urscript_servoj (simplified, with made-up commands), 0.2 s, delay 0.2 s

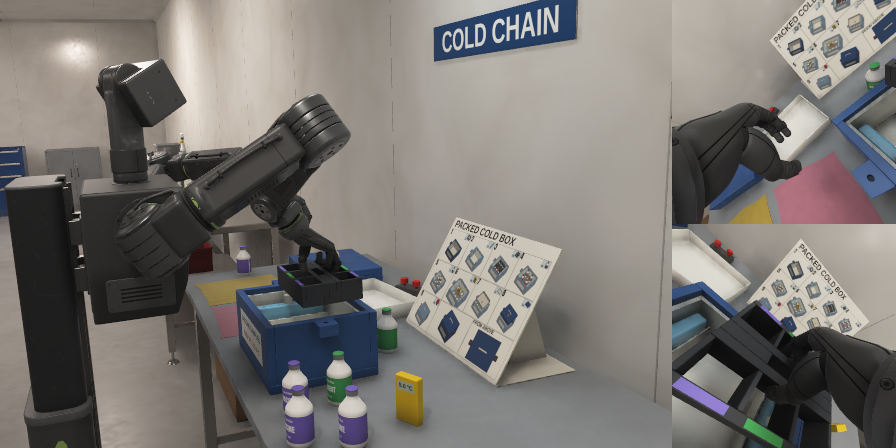R joints 124 10 -116 123 72 -70 117, 417 30 202, 0 0 -100, 100 0 0, 34, tips 12 14 105, 20 61 105, 5 61 105, -8 36 47, -18 35 43. L joints 138 79 -126 131 75 -70 53, 445 296 258, 0 0 -100, -100 0 0, 34, tips 12 -16 104, 20 -62 105, 5 -63 105, -8 -34 55, -18 -33 50. Torso joints 723. Base. Camera 5 -1230 563, 33 92 -18, 94 -35 -4
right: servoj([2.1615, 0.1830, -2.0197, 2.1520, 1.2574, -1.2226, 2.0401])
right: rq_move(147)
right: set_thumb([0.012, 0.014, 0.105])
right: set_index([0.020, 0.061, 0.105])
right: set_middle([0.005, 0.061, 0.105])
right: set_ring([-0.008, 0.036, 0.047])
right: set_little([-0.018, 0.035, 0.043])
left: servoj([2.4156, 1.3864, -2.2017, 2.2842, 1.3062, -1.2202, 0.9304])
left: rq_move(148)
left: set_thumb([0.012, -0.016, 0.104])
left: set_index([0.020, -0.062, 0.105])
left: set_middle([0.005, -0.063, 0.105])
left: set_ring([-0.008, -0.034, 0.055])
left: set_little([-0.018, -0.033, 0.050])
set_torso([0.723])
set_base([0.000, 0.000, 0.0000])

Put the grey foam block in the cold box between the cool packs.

right: servoj([2.1596, 0.1983, -2.0267, 2.1564, 1.2498, -1.2146, 2.0342])
right: rq_move(196)
right: set_thumb([0.013, 0.026, 0.103])
right: set_index([0.019, 0.055, 0.104])
right: set_middle([0.005, 0.056, 0.104])
right: set_little([-0.018, 0.034, 0.044])
left: servoj([2.4101, 1.3631, -2.2017, 2.2798, 1.3055, -1.2160, 0.9468])
left: set_thumb([0.013, -0.016, 0.104])
set_base([-0.036, 0.052, 0.0003])
